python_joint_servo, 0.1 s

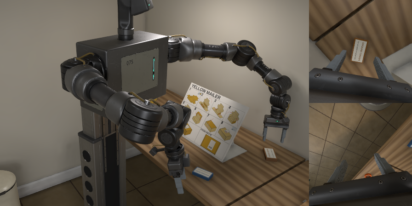R joints 89 16 -111 123 -69 -25 -16, 427 -92 161, 21 12 -97, -50 87 0, 74. L joints 88 56 -123 67 -53 16 -134, 528 559 104, 6 -9 -99, -86 -51 0, 75. Torso joints 805. Base. Camera 933 -870 887, -58 70 -41, 76 65 3
right.servo_j([1.556, 0.277, -1.931, 2.142, -1.205, -0.443, -0.274])
right.gripper.move(0.074)
left.servo_j([1.532, 0.977, -2.141, 1.162, -0.919, 0.283, -2.331])
left.gripper.move(0.075)
torso.move(0.805)
base.move(0.000, 0.000, 0.000)

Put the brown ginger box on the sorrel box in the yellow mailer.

right.servo_j([1.553, 0.281, -1.932, 2.141, -1.202, -0.444, -0.280])
left.servo_j([1.527, 0.979, -2.181, 1.145, -0.877, 0.300, -2.337])
